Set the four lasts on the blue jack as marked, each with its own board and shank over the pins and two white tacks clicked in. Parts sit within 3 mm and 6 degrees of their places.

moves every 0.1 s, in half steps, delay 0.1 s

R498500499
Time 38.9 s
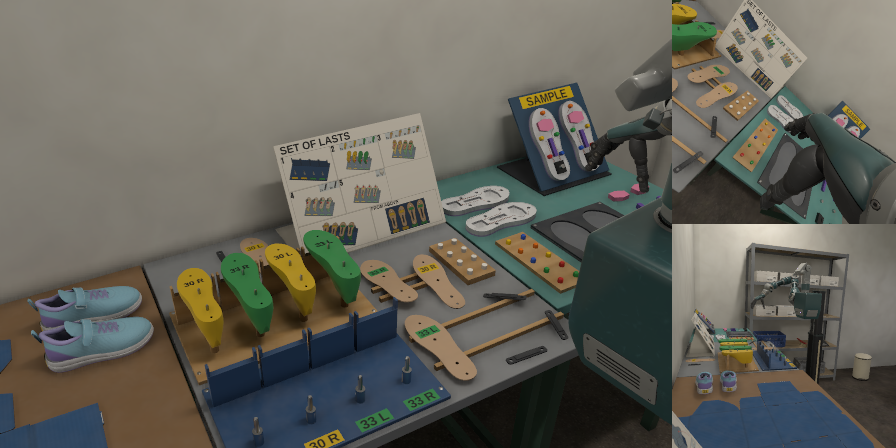C533 R638651516500600500444500583096t515488623i521606624m504606625r487607622l472604602e708577441

hold
Ri501500500r500489501l500498501
Ri502500500m501500500r500458494l502476507
Ri502500500m502500500r502437467l506446496
Rm502500500r503450448l507440468
Rl505463455
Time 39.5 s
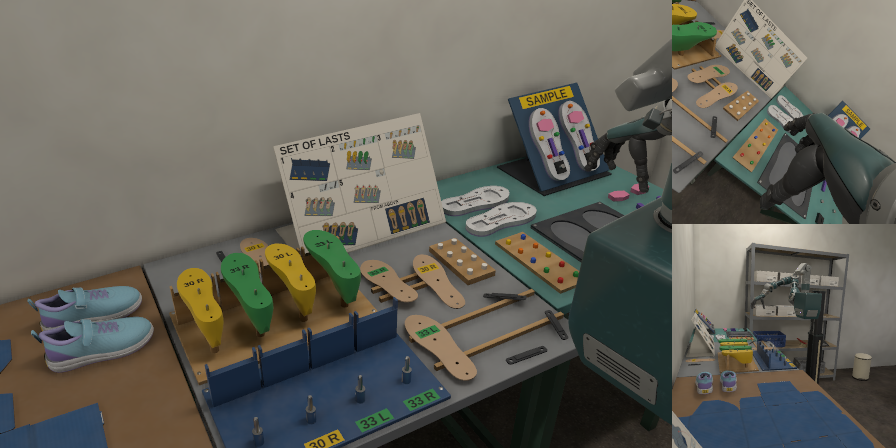C533 R638651516500600500444500583096t515488623i523605624m505606625r488561613l474575609e708577441

Rl501490465
Rl500500486
Rr500501495l500501494
B501503500
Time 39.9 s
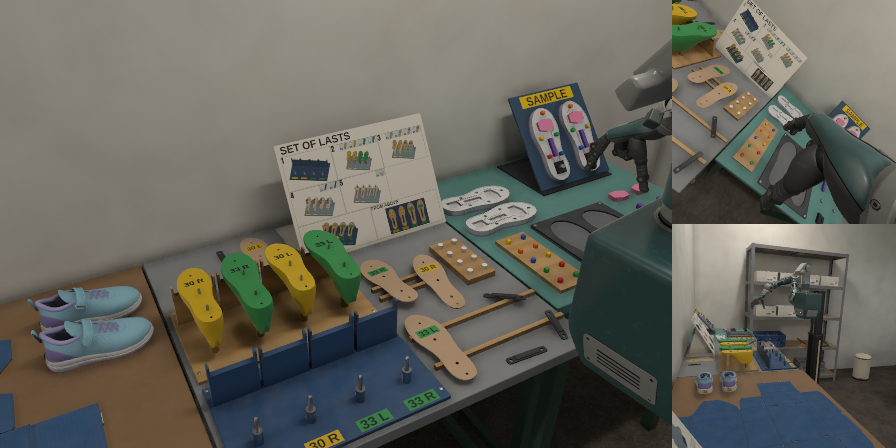C533 R638651516500600500444500583096t515488623i523606624m506606625r490539571l478538563e708577441

B505512500
B509525500
B514537500
B517546500
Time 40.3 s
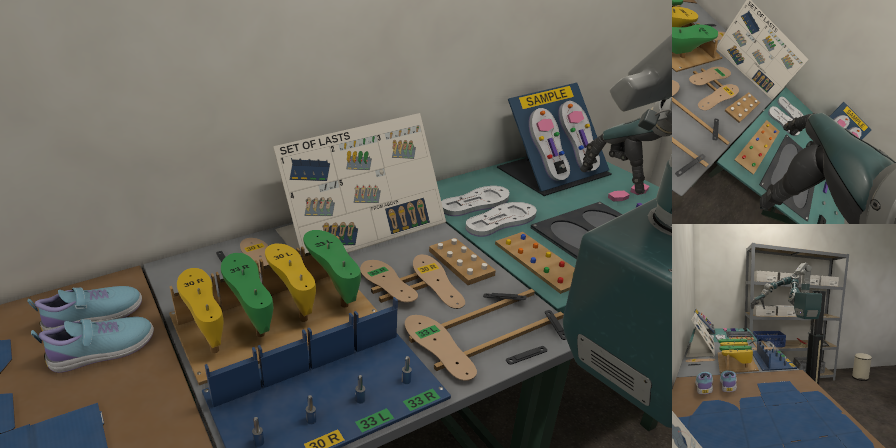C533 R634651515499600499444500583096t515488623i523606624m506606625r490540566l479539560e703576440

B520553500
B522557500
B523559500
B522557500
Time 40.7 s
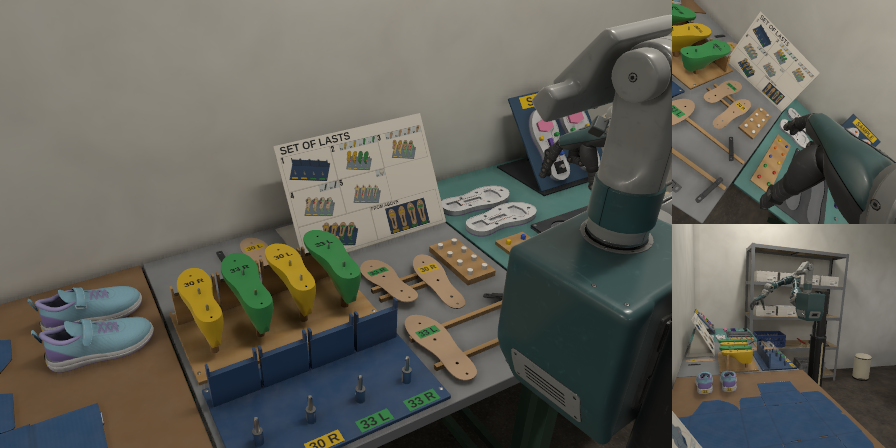C533 R610651509500600500444500583096t515488623i523606624m506606625r490540566l479539560e679576434

B520553500
B517547500
B514539500
B511529500
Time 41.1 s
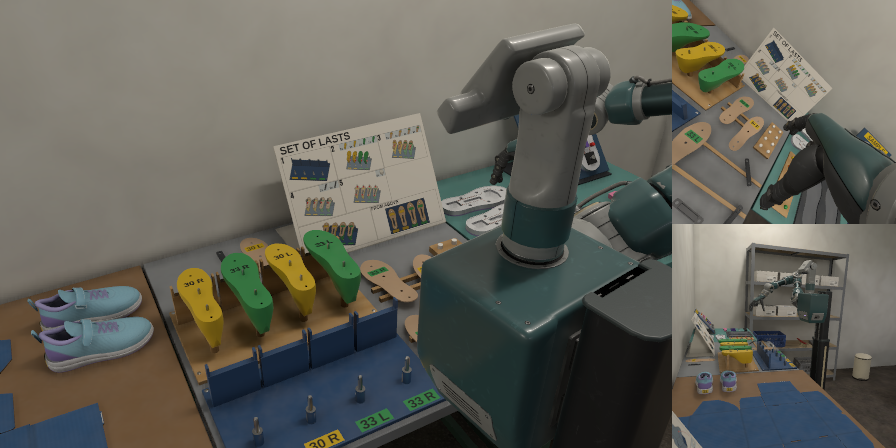C533 R585651504500600500444500583096t515488623i523606624m506606625r490540566l479539560e655577429

B507517500
hold
hold
hold
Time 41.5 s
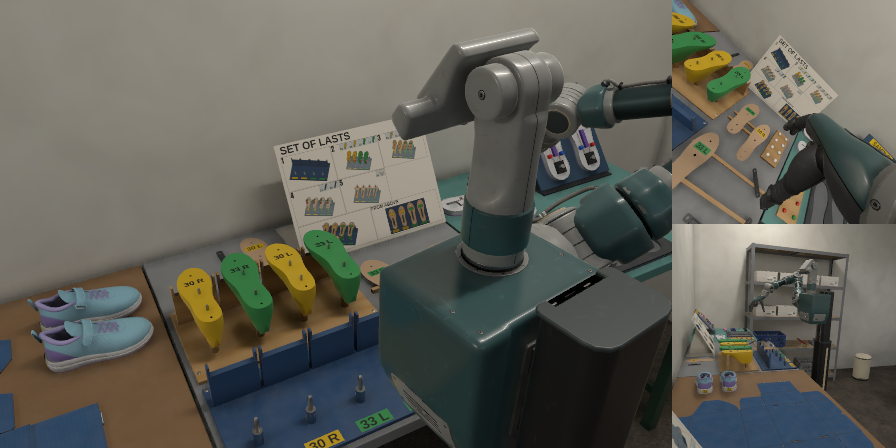C533 R575651502500600500444500583096t515488623i523606624m506606625r490540566l479539560e646577427

hold
hold
hold
hold
